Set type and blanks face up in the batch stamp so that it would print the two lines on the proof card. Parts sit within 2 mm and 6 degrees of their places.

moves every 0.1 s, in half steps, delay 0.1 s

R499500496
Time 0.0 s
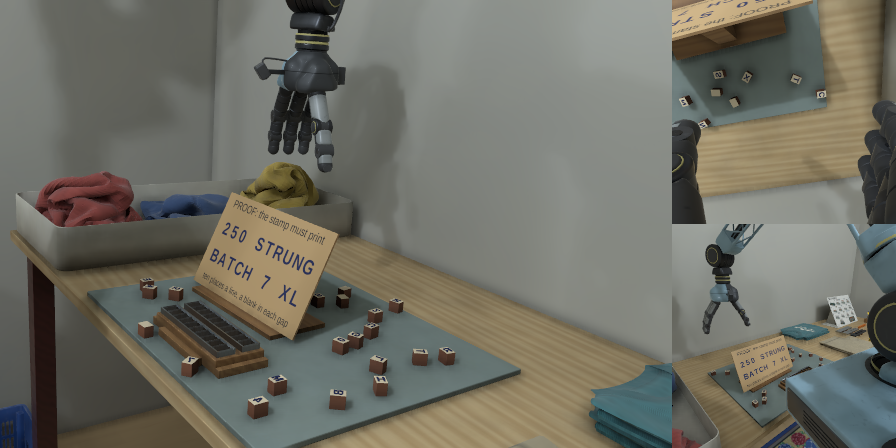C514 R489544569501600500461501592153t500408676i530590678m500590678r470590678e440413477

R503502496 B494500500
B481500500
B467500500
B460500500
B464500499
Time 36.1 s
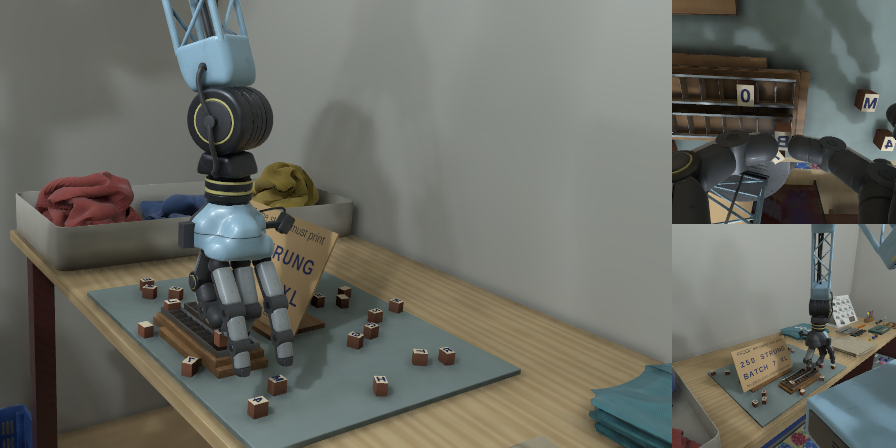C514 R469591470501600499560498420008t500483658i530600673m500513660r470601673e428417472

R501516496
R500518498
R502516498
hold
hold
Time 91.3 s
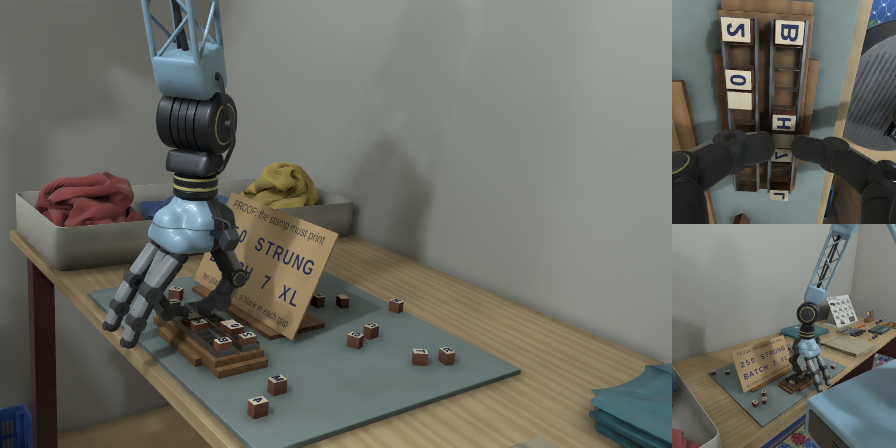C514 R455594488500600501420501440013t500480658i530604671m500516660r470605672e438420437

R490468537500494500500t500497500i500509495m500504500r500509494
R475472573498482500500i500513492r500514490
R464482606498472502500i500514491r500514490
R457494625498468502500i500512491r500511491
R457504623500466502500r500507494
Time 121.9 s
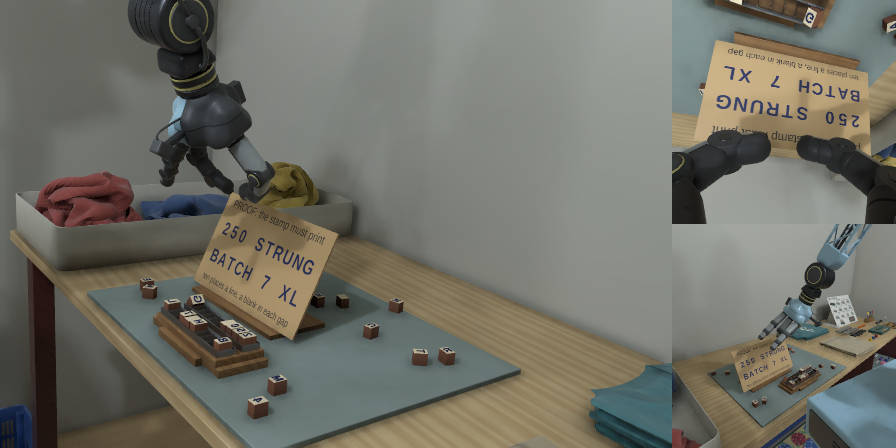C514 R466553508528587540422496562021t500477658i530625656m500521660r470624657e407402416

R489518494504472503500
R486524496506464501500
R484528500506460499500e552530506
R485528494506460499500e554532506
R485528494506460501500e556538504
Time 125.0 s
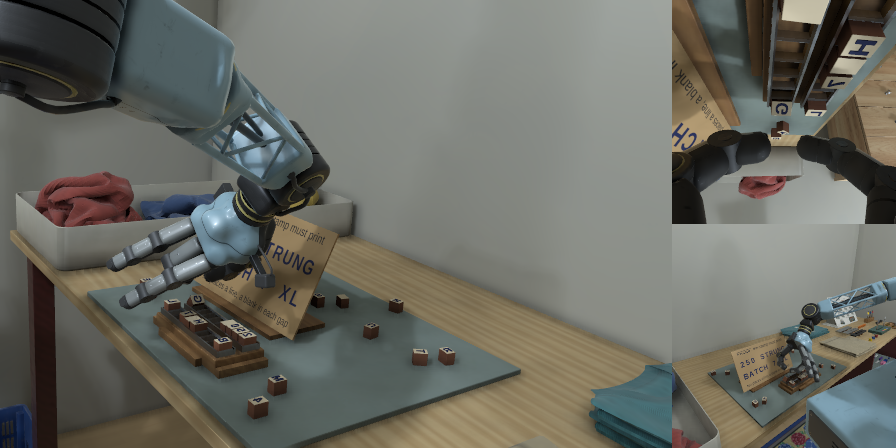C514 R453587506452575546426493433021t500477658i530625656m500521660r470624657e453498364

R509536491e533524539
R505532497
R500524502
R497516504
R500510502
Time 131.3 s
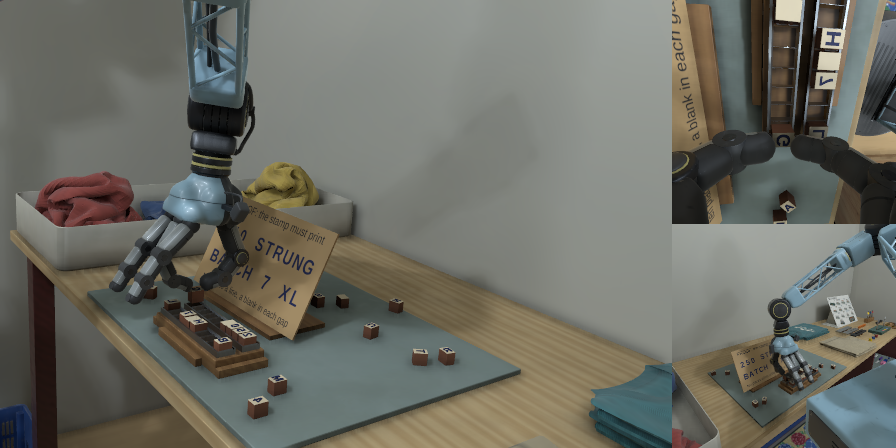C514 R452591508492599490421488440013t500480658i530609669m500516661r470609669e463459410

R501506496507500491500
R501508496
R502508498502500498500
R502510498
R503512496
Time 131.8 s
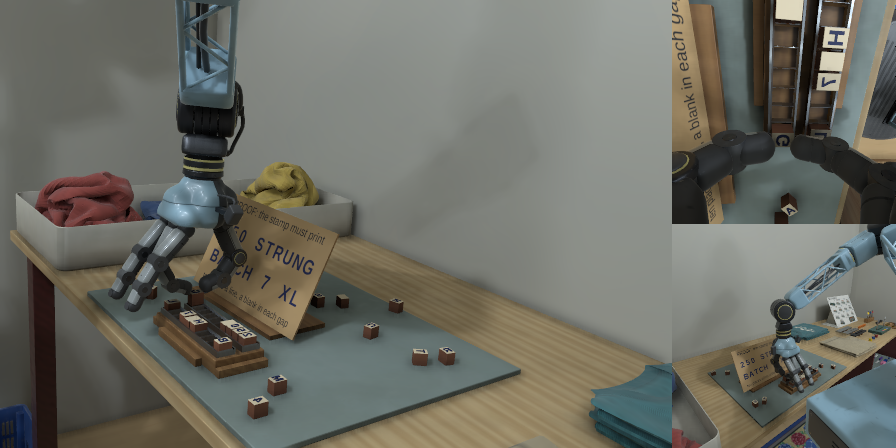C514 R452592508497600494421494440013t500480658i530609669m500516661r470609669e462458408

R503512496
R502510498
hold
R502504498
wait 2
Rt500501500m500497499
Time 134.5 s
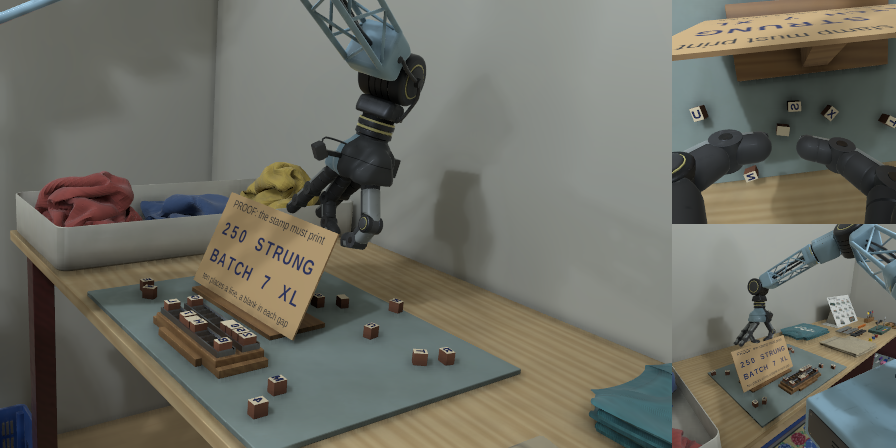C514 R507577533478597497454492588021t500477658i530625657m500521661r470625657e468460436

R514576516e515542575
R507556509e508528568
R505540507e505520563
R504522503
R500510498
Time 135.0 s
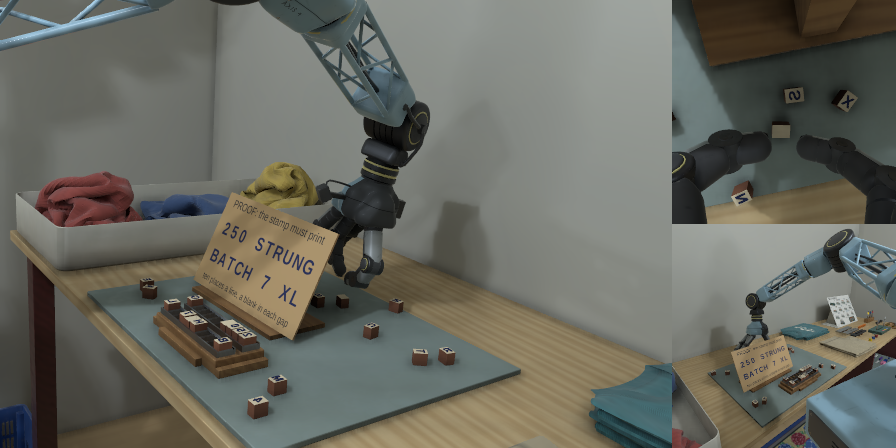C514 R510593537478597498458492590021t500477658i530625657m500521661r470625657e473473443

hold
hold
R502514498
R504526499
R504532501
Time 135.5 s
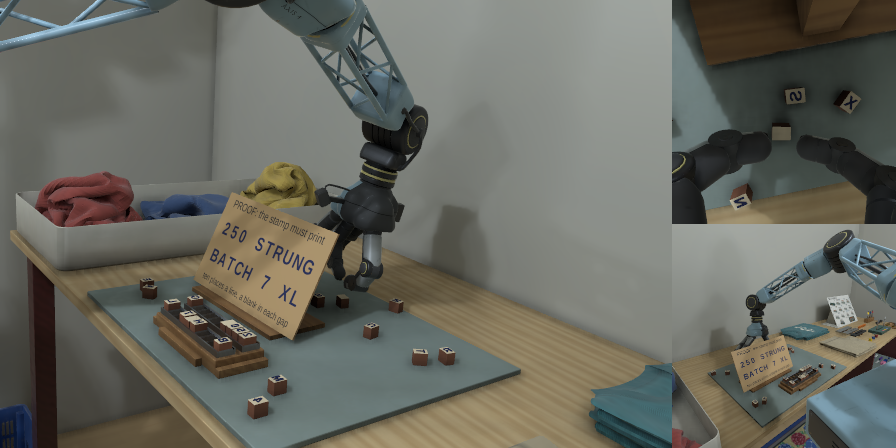C514 R510595537478598498458492590021t500477658i530625657m500521661r470625657e473473443

R502528500
R500522498
R500516498
R500510498
hold
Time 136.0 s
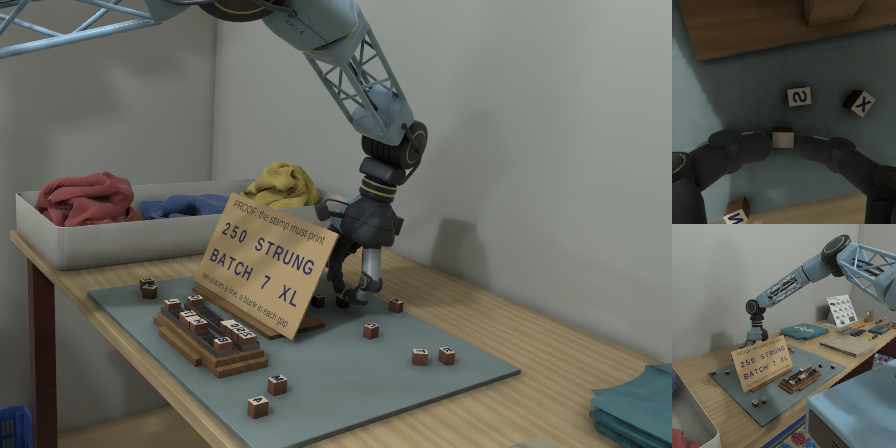C514 R510600537478598498458492590021t500477658i530625657m500521661r470625657e475477444

R502504498
Rt500502500m500497500
Rt500505500m500494500
hold
Rt500504500m500495500
Rt500500499m500499499
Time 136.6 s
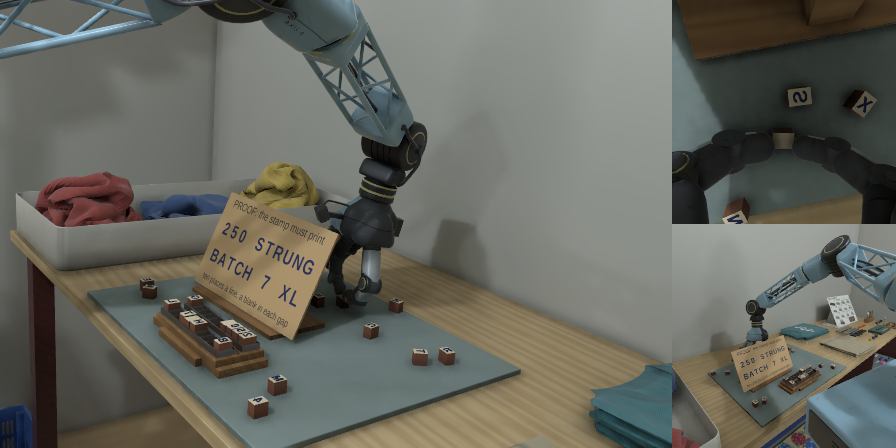C514 R510600537478598498458492590013t500480658i530625657m500516661r470625657e475477445

Ri500499501m500496497r500498502
Rt500501498i500495505m500494496r500493506
Rt500502498i500491507
Rt500503498i500491507m500495498r500492506
Ri500492506r500492506
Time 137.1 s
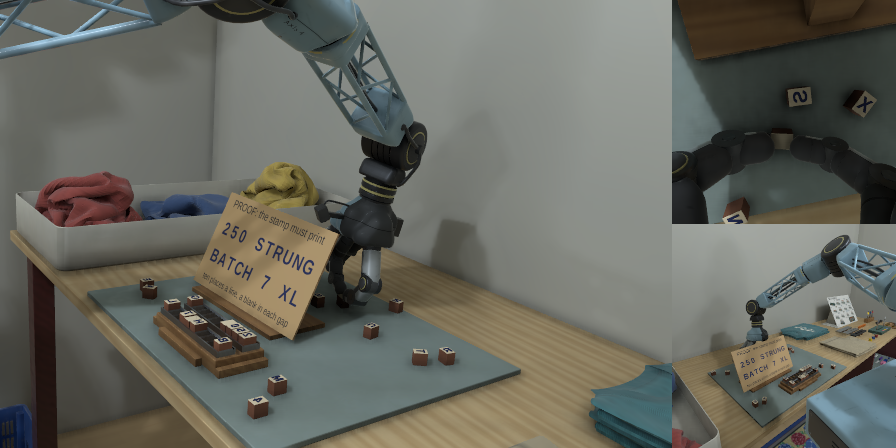C514 R510600537478598498458492590013t500479658i530620661m500515660r470620661e475477445

Ri500492505r500492506
Ri500492505r500492505
Ri500492505r500492505
R500502498i500492505r500493504
Ri500493504r500493504
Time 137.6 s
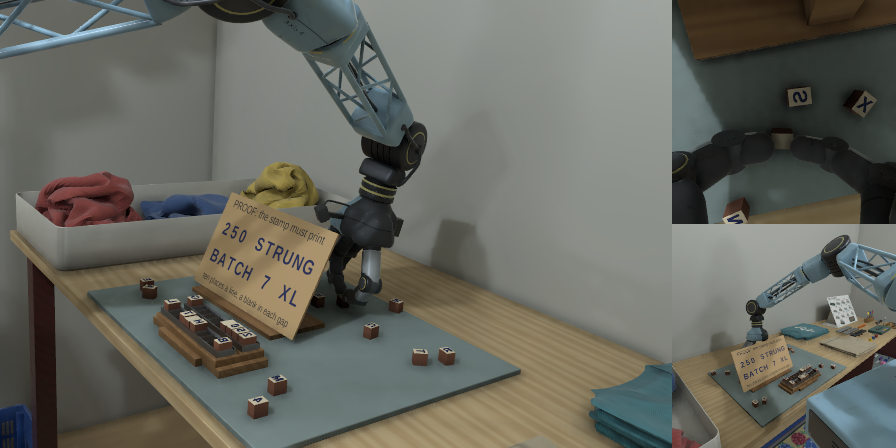C514 R510600537478598498458492590013t500480658i530607670m500515660r470608669e475477445

R500502498
hold
hold
R500496498
R500486498
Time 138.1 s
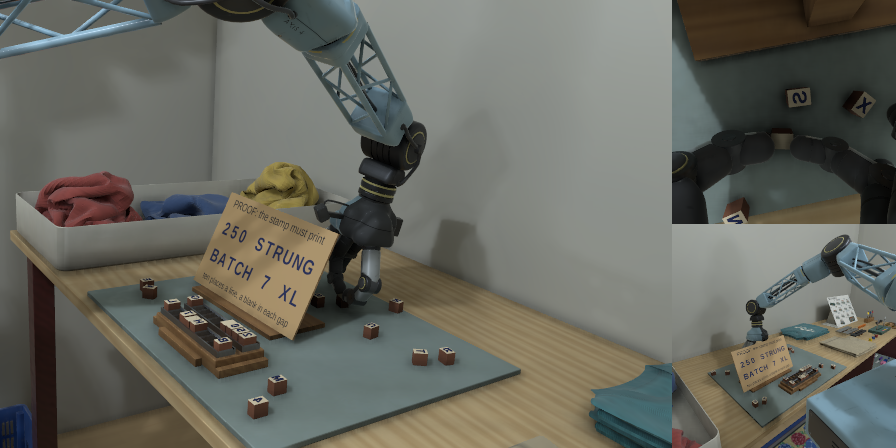C514 R510600537478598498458492590013t500480658i530601673m500515660r470601673e475477445

R500470498
R500452498500498502500
R498424500500488502500e483460546
R494400499498474500500e479450545
R485388494498462500500
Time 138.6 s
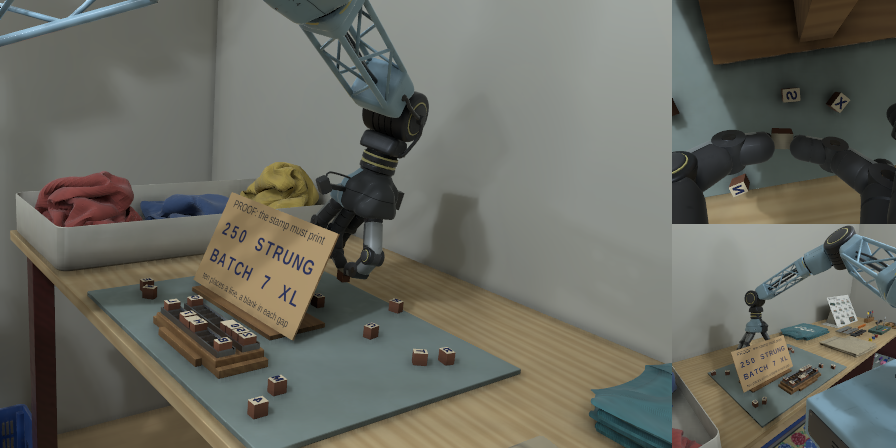C514 R509586537478598497452492587013t500480658i530601673m500515660r470601673e472470443

R475388488498454500500
R461394480500446502500
R444406467498442502500e466436523
R427434449498438502500e467440507
R415464433498434500500e466444499
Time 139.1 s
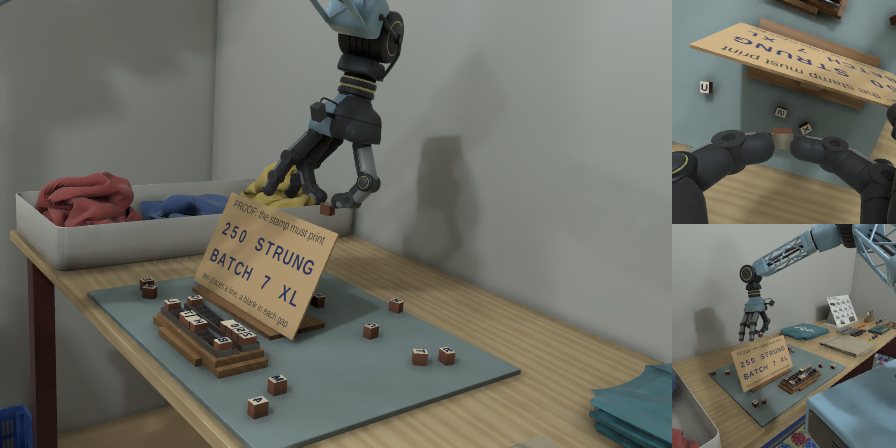C514 R498558532484598486417494556013t500480658i530601673m500515660r470601673e464452437

R415496422498434502500e471456494
R418522415498434502500e479470495
R417540417500432502500e486480498
R415550422500434502500e491486505
R413556432500438502500e497492518
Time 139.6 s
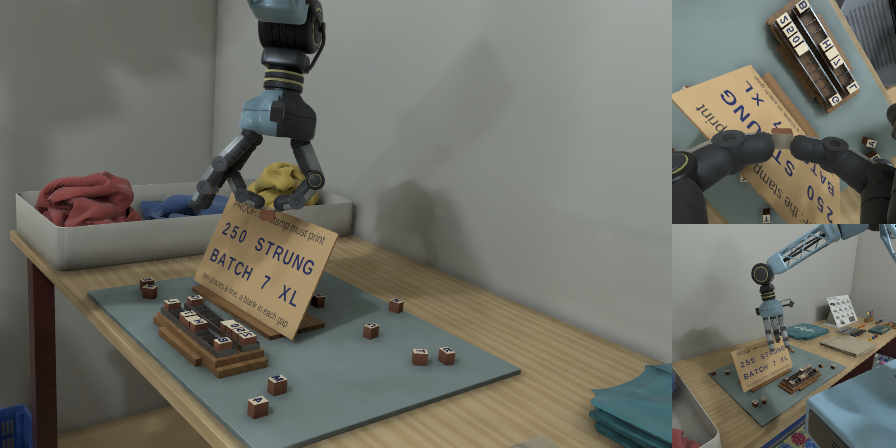C514 R475560512496598479400495497013t500480658i530601673m500515660r470601673e454441420

R414564441500440500500e505500531
R421576448500446500500e519512545
R432582453500454502500e532524559
R451576464500464502500e538530568
R465564475500474502500e539530575
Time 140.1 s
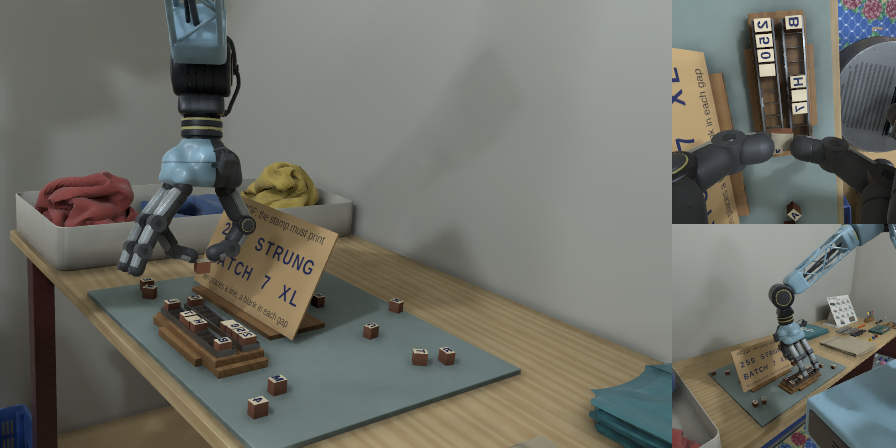C514 R454579498507597479414495449013t500480658i530601673m500515660r470601673e453441411

R478548483500484500500e535526576
R488534488500492500500
R495520493
R503512496
R505508497
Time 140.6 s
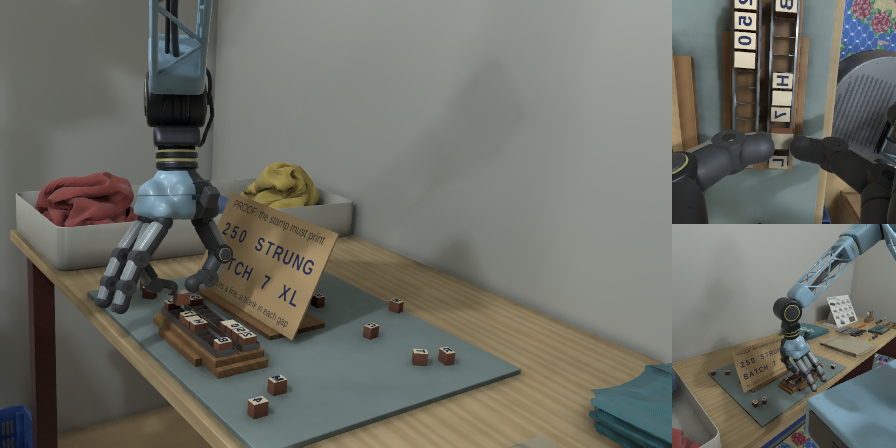C514 R450588495510597480420495440013t500480658i530601673m500515660r470601673e457447412

hold
R502504498
hold
hold
hold
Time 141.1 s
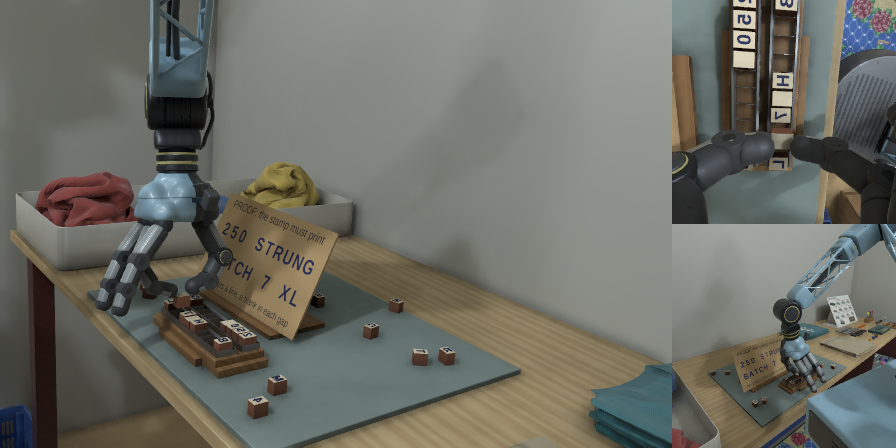C514 R450589495509597480420495440013t500480658i530601673m500515660r470601673e457447413

hold
hold
R505502497
R507502497
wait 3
R502504498502498500500
R503506496
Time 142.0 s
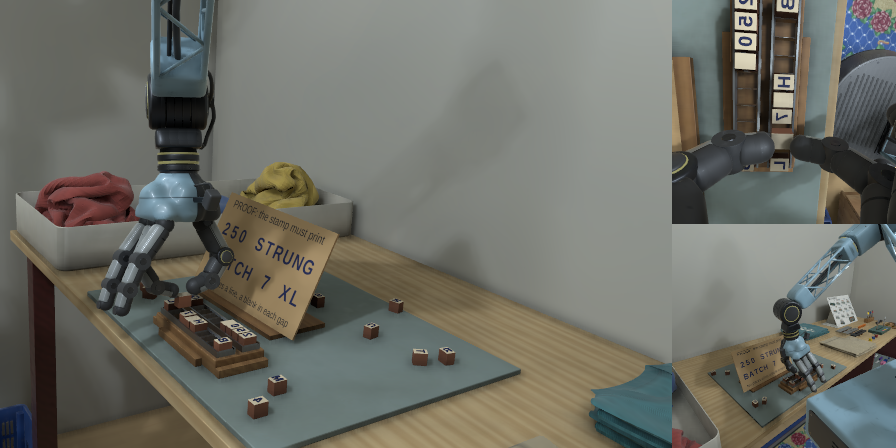C514 R450589495509597480420495440013t500480658i530601673m500515660r470601673e457447413

R505508497502500500500
R505510497
R504512499
R502514498
R502512498
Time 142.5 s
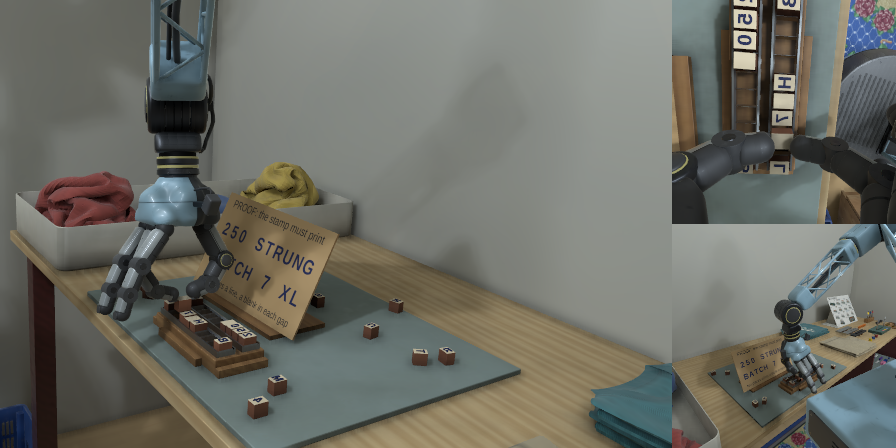C514 R450591495510598481420496440013t500480658i530601673m500515660r470601673e458448412

hold
hold
hold
R505502497503500505500
R507504497508500511500
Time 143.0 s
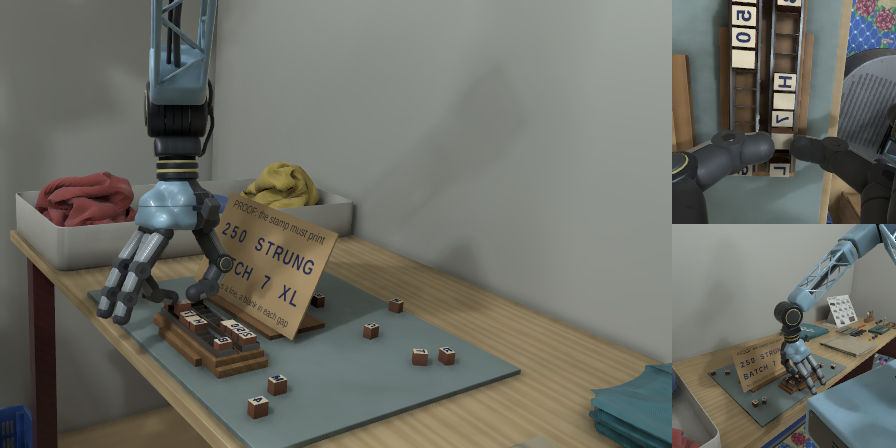C514 R450592495509598481420496440013t500480658i530601673m500515660r470601673e458449413

R507506497508502511500
R505508497505502507500
R502510498
R503510496
R503512496
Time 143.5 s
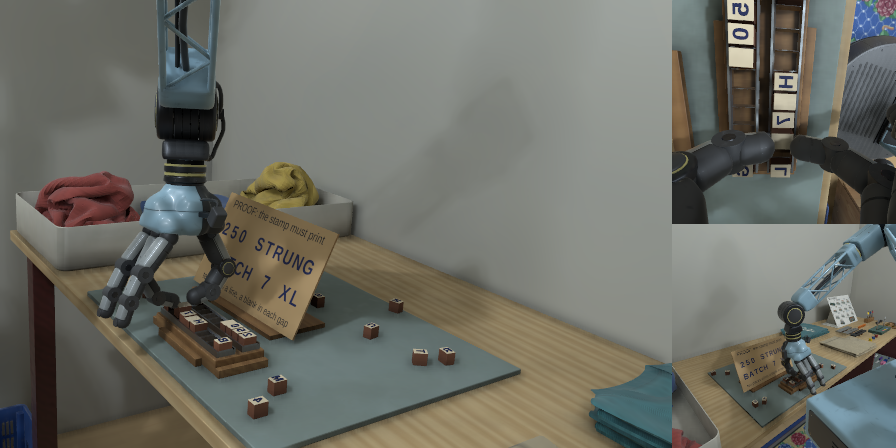C514 R450593495503599485420494440013t500480658i530601673m500515660r470601673e458452407

R500500498
hold
hold
hold
hold
hold
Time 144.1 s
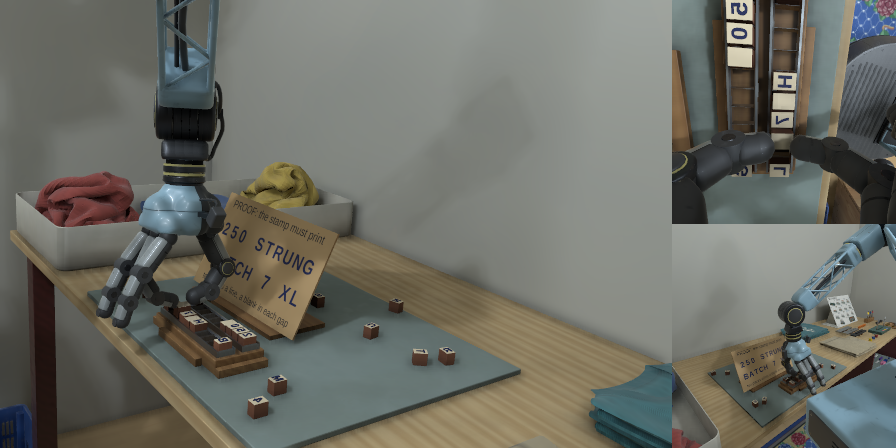C514 R450593495503599485420494440013t500479657i530601673m500515660r470601673e458451407

R505494497
R505486497
R504484499
R504488499
R504494499
hold
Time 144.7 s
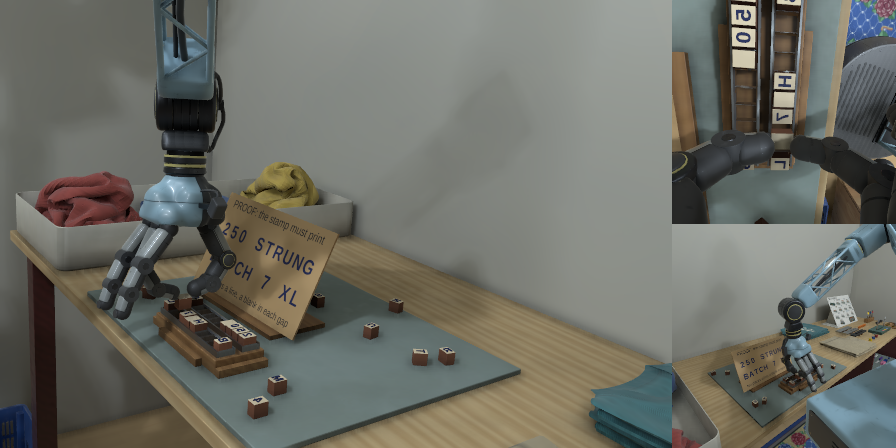C514 R450589495504599485420494440013t500479657i530601673m500515660r470601673e456449406

R502502498
hold
hold
R502504498494500497500
R500506498483498491500
R500508500481498491500
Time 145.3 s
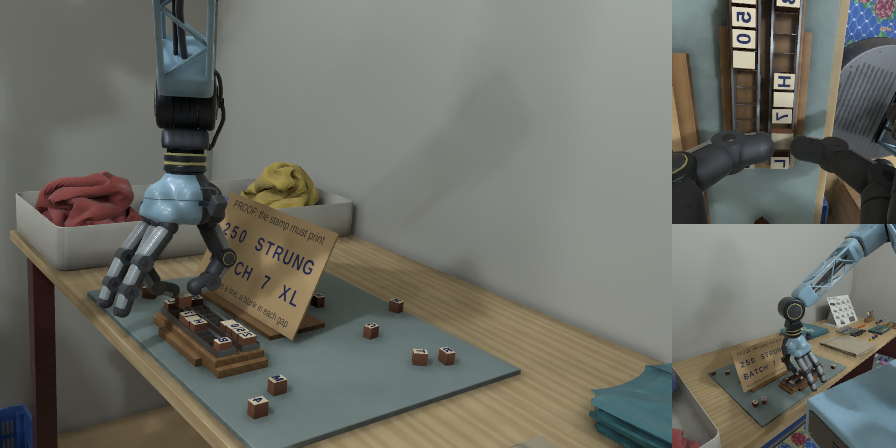C514 R450589495504599484420494440013t500479657i530601673m500515660r470601673e456448408

R502510500491500495500e527508605
R505512495e525516579
R503514496e523518572
R502510500
hold
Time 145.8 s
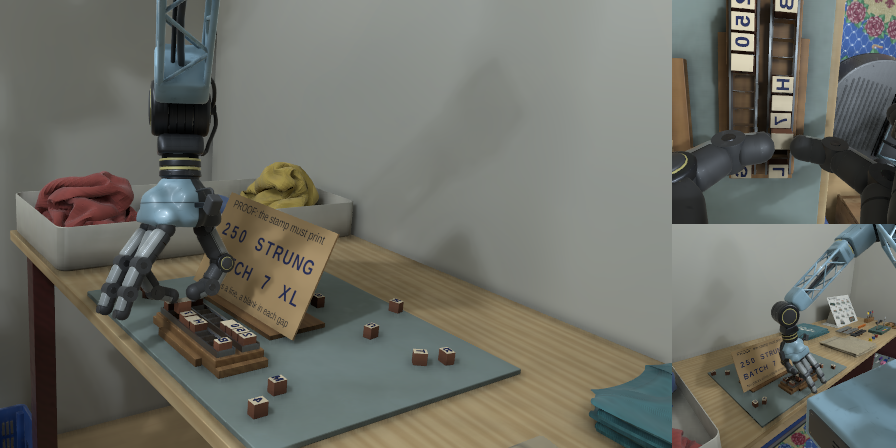C514 R450591495509597476420492440013t500479657i530601673m500515660r470601673e459448417

R505504497
hold
hold
R502502498504500503500
R504502499509500505500
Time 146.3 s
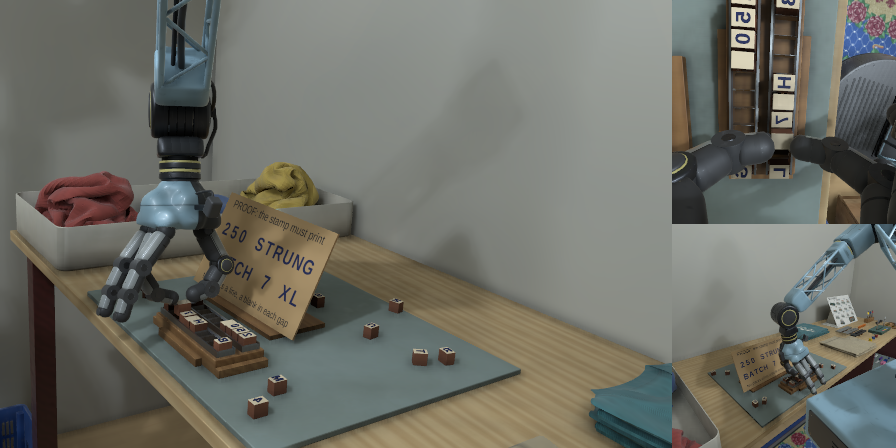C514 R450592495509597476420492440013t500479657i530601673m500515660r470601673e459449417

R505504497509500505500
R505508497506500503500
R504512499
R502512498
R502512498
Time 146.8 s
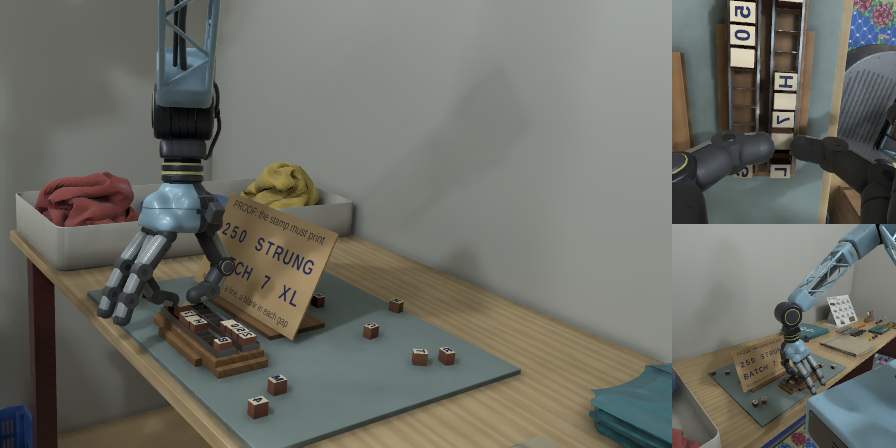C514 R450593495506598481420493440013t500479657i530601673m500515660r470601673e459450412

R500500498t500504499i500499500m500496499r500499500
hold
R503500496
hold
hold
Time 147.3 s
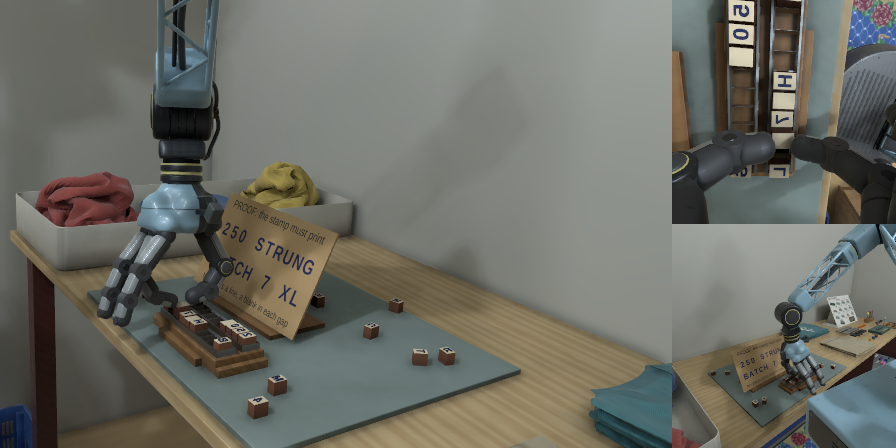C514 R450593495506598481420494440013t500480658i530600674m500516661r470600673e459450412

hold
R504494499
R502486500
R493478509500504500500
R477474521500510502500
R452478547498526502500e520496620
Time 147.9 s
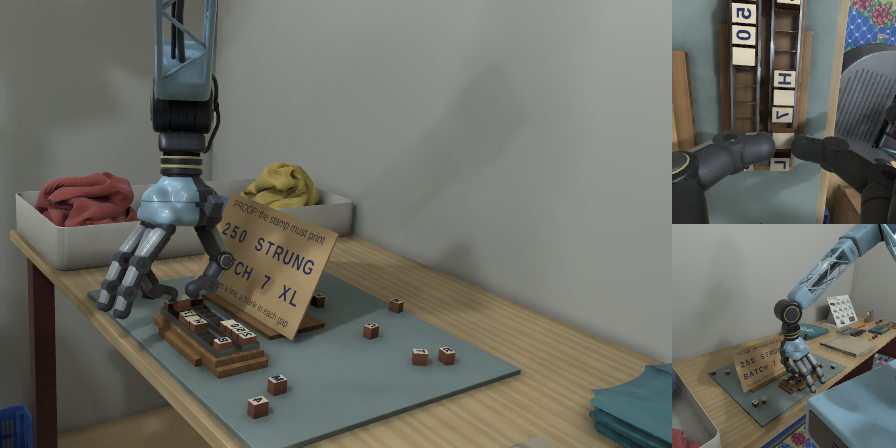C514 R449590496506598481420494441013t500480658i530600674m500516661r470600673e457447413

R431490570498544500500e529508656
R421508581496554499500e534518679
R422522577496554501500e531530683
R438540559498544502500e530544662
R462550537500530502500
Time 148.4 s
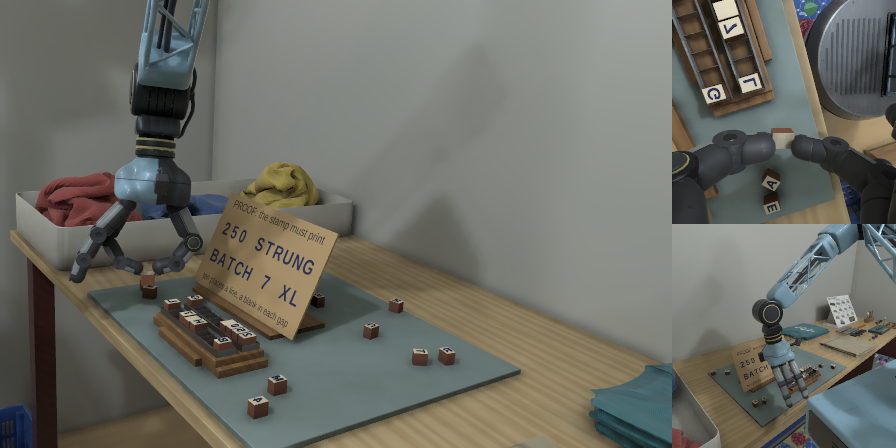C514 R431588514499598478403493475013t500480658i530600673m500516661r470600673e461447434

R483546518500516502500
R497534504
R502520498
hold
Rm500494497
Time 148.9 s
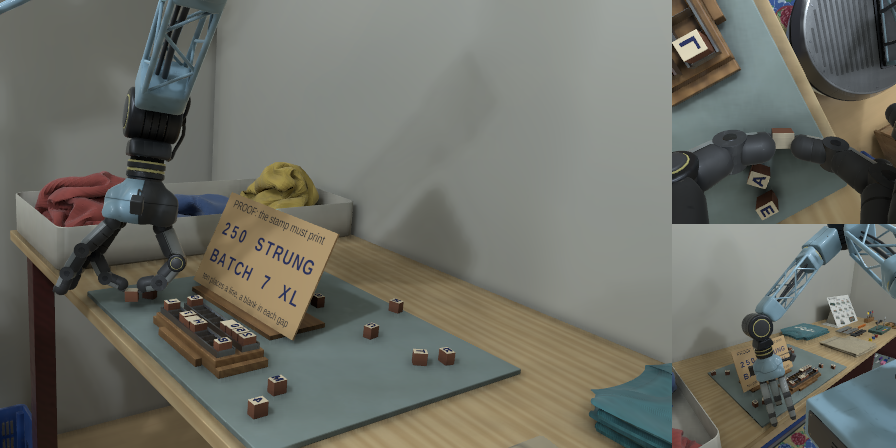C514 R425598519495597477401493490013t500480658i530600673m500516661r470600673e465454445

R504500499502500500500
R504502499
R504508499
R504512499
R504512499
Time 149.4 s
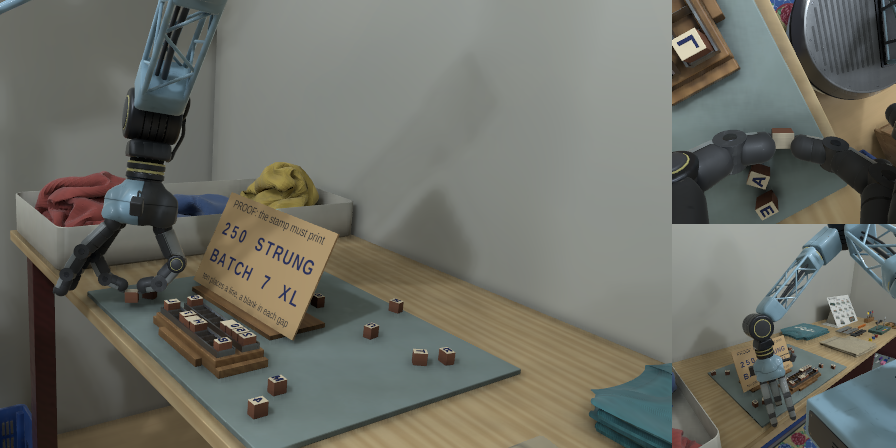C514 R425598519495597478401493490013t500480658i530600673m500516661r470600673e465454445

R505510497
R503510496
R502508498
R502506498
R498500498
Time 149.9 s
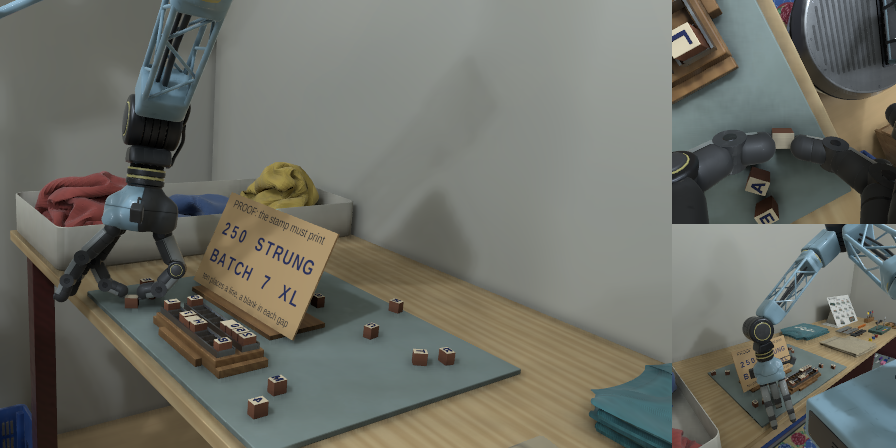C514 R425600519495597478401493490013t500480658i530600673m500516661r470600673e465456446

R501500496
hold
hold
R504502499
hold
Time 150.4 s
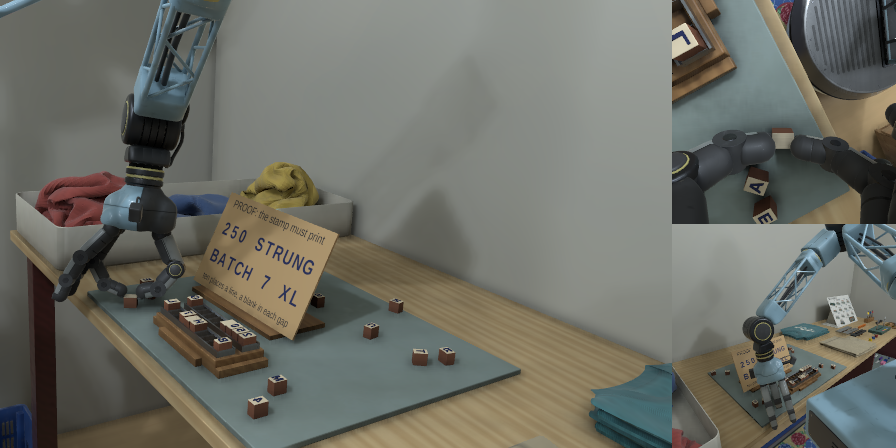C514 R425600519495597478401493490013t500480658i530600673m500516661r470600673e465455446

R504502499t500502499m500495498
R507500497t500501499m500498499
Rt500499500m500501500
R504498499
R504494499
R503482496506500499500t500498500i500510494m500503500r500510494
R503468494515500496500t500497500i500515491m500504500r500515491
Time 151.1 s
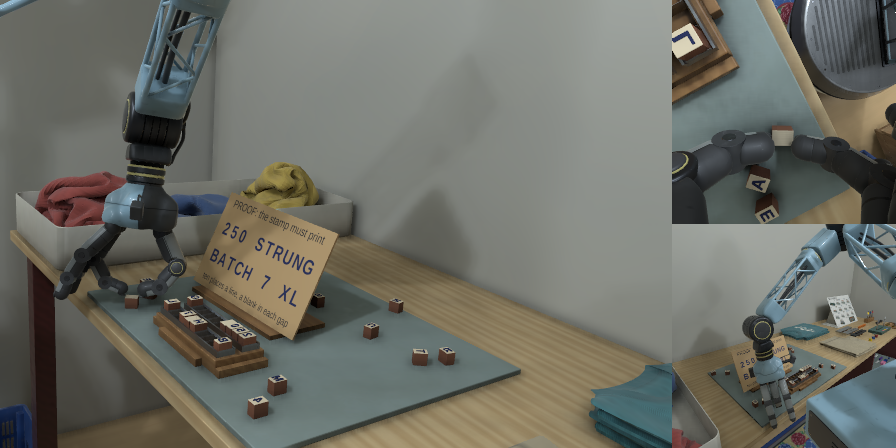C514 R425599519495597478401493490014t500480658i530600673m500517661r470600673e465454446

R503464494521500495500t500498500i500515491r500515491
R503468494523498493500i500512492r500512492
R503480494519498495500i500510493r500510492e490486527
R503490496512500498500i500508493m500500499r500508494
R507506497508500499500
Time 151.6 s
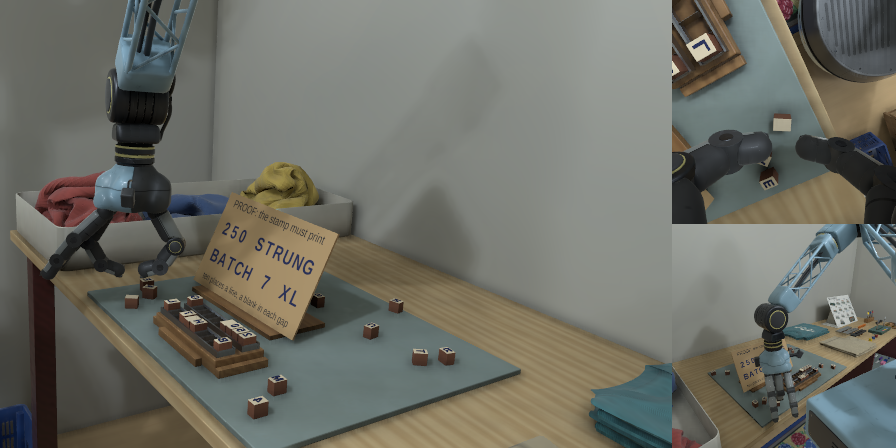C514 R425591519501600494401500488020t500477658i530619662m500520661r470619662e459444434

R507518497508500499500
R505518497r500501499
Ri500503497
Ri500503497
Ri500506495
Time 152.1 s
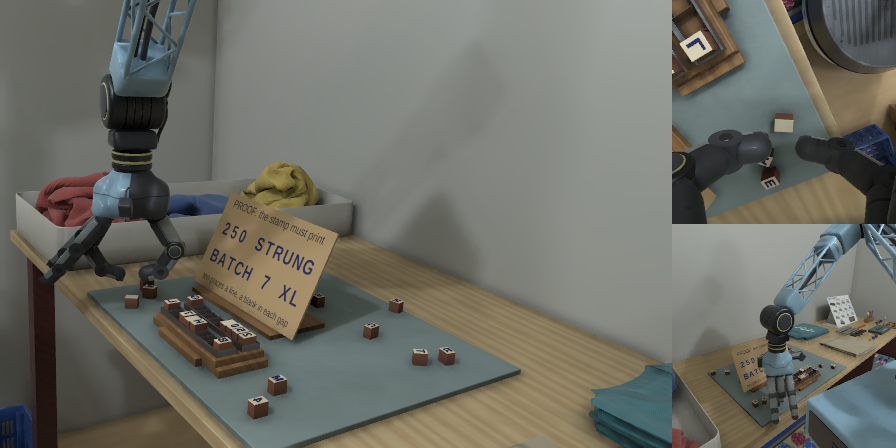C514 R425593519501600499401501488020t500477658i530619662m500520660r470625657e459445432

Ri500507494
hold
R503506496
R503518496500498500500
R503528496
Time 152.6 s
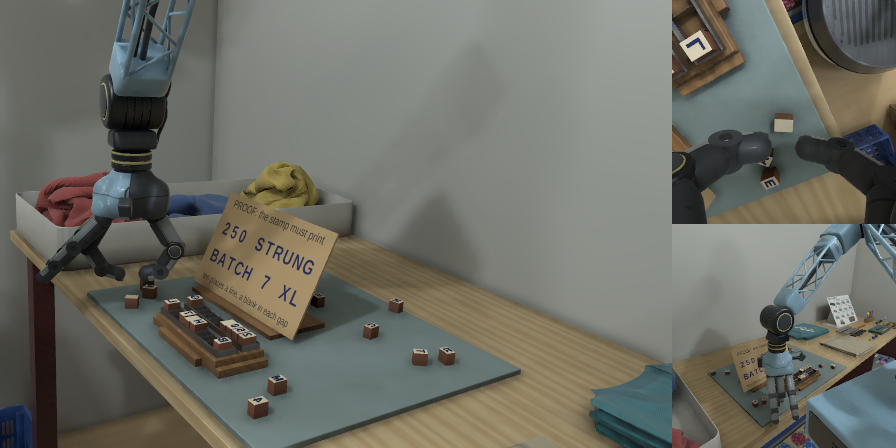C514 R425593519501600499401501488020t500477658i530624658m500520660r470625657e459445432

R504530499
R505526497
R505520497
R502514498
R502508498
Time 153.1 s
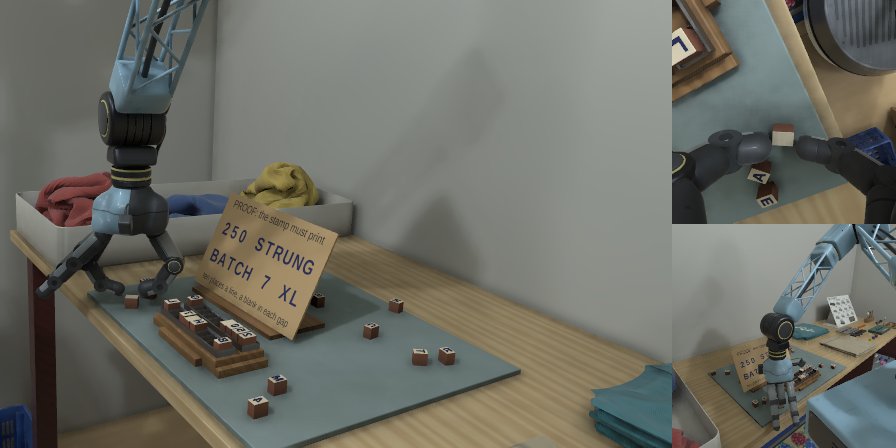C514 R425600519501600499401501487020t500477658i530624657m500520660r470625657e462449435

R504504499
Re512520567
Rt500503500m500498500
Rt500505500m500495500
Rt500505500
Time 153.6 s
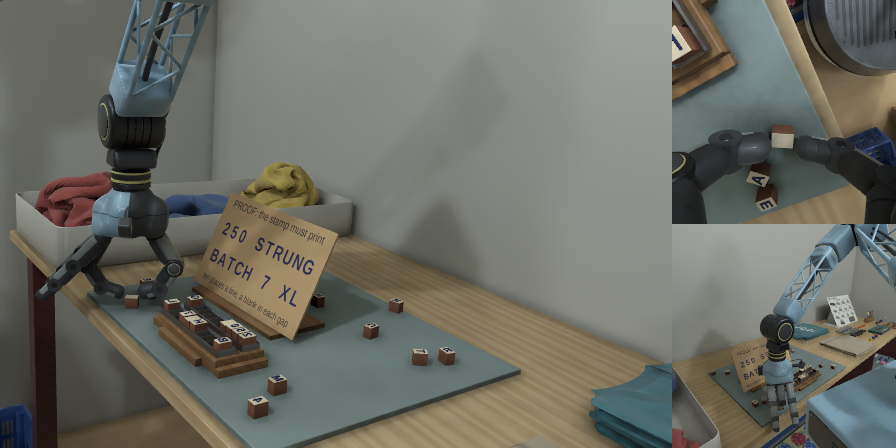C514 R425600519501600499401501487020t500477658i530624657m500520660r470625657e463451435

Rt500504500m500496500
Rt500499499m500499499r500499501
Rt500501498i500497502m500496497r500495504
Ri500494505r500493506
Rt500503499i500493506m500496499r500493506
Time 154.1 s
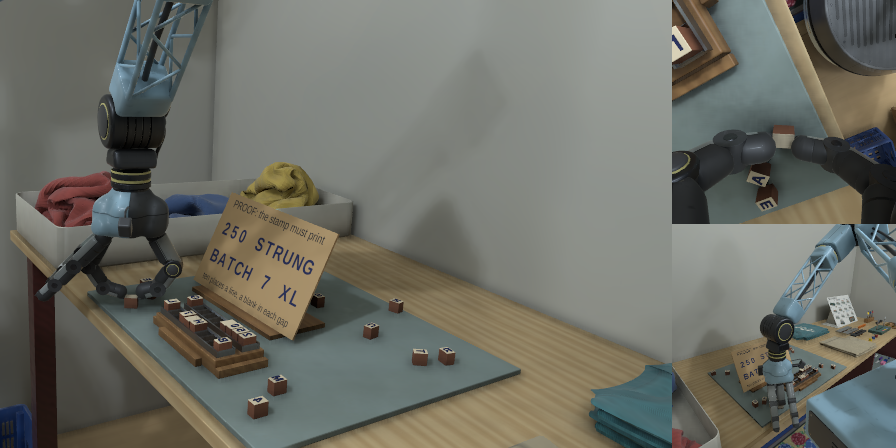C514 R425600519501600499401501487013t500480658i530624658m500516660r470624658e463451435

Ri500496503r500492506
Ri500498501r500492506
Ri500499501r500492505
Ri500501499m500496498r500493505
R505494497r500494504
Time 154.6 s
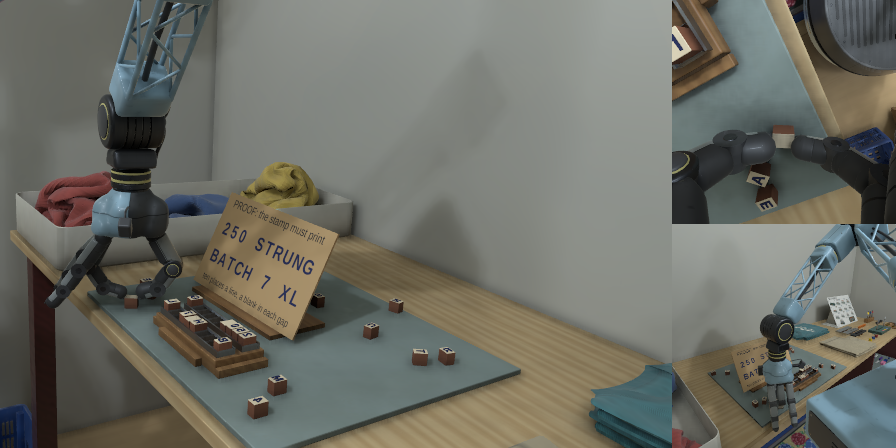C514 R425600519501600499401501487013t500481658i530611668m500516660r470612667e463451435

R505480497500498500500r500495503
R507460495500494500500
R517446484502486500500
R536436465502474500500e479468493
R557442446500462500500e482478469
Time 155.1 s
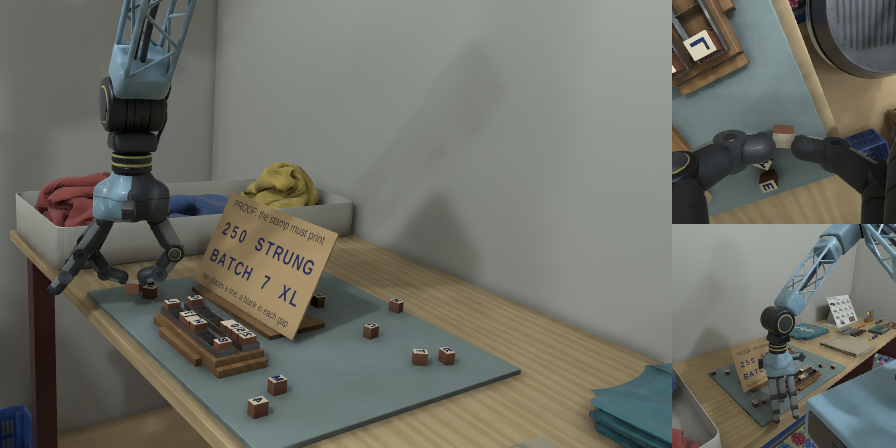C514 R426592518502600500402502482013t500481658i530609670m500516660r470605671e458444430

R573466432500454502500e491496464
R580488425500452502500e499512465
R580504427500458500500e507520479
R571514434500468500500e512520498
R549522455500480500500e522516528
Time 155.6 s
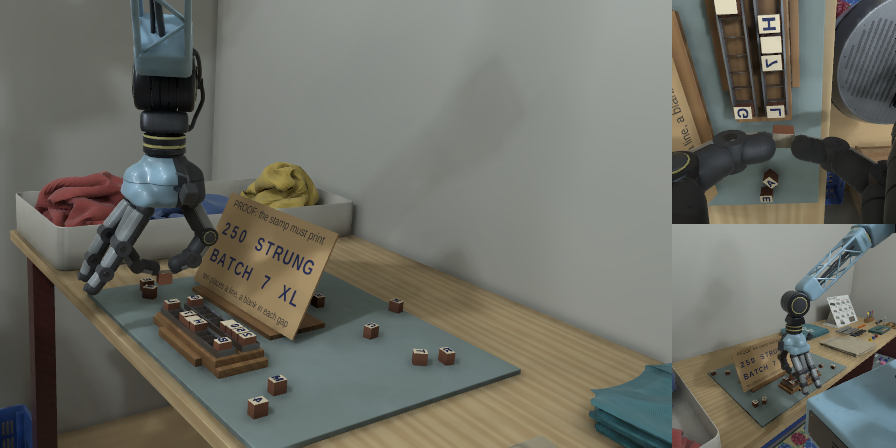C514 R443584501501600500416501446013t500481658i530609670m500516660r470605671e450443402

R528526474e530512555
R512522488e532506572
R505514495e529500575
Re527498575
R502504498
